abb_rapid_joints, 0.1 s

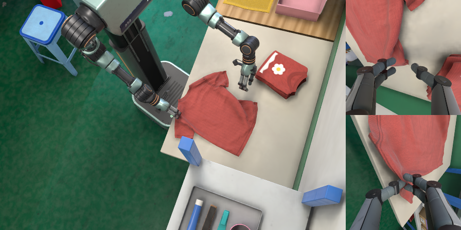R joints -28 -5 85 23 -17 -31, 352 -173 40, 66 14 -74, 74 9 67, 0, tips 0 -4 142, 12 7 144, -12 7 145. L joints 17 0 61 26 -63 -96, 561 153 106, 27 -38 -88, 1 92 -39, 32, tips 0 25 146, 12 -24 147, -12 -24 147. Torso joints 938. Base. Camera 873 -413 1695, -31 13 -94, 76 63 -16
T_ROB_R: MoveAbsJ [-27.6,-4.6,84.6,22.9,-17.1,-31.4], vmax, fine, tool0;
T_ROB_R: g_MoveTo 0.0;
T_ROB_R: Set_thumb [0.0,-4.0,141.9];
T_ROB_R: Set_index [11.5,7.5,144.4];
T_ROB_R: Set_middle [-11.5,7.4,144.5];
T_ROB_L: MoveAbsJ [17.3,0.4,60.6,25.6,-63.2,-96.1], vmax, fine, tool0;
T_ROB_L: g_MoveTo 31.6;
T_ROB_L: Set_thumb [0.0,25.1,145.6];
T_ROB_L: Set_index [11.5,-23.7,147.0];
T_ROB_L: Set_middle [-11.5,-23.6,146.7];
Set_torso [937.8];
Set_base [0.0,0.0,0.0];

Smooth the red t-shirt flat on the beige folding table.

T_ROB_R: Set_thumb [0.0,11.9,132.6];
T_ROB_R: Set_index [11.5,-6.0,138.0];
T_ROB_R: Set_middle [-11.5,-7.3,137.6];
T_ROB_L: MoveAbsJ [17.4,0.4,60.3,25.6,-63.1,-96.1], vmax, fine, tool0;
T_ROB_L: g_MoveTo 31.3;
T_ROB_L: Set_thumb [0.0,25.2,145.5];
T_ROB_L: Set_index [11.5,-23.4,146.9];
T_ROB_L: Set_middle [-11.5,-23.3,146.7];
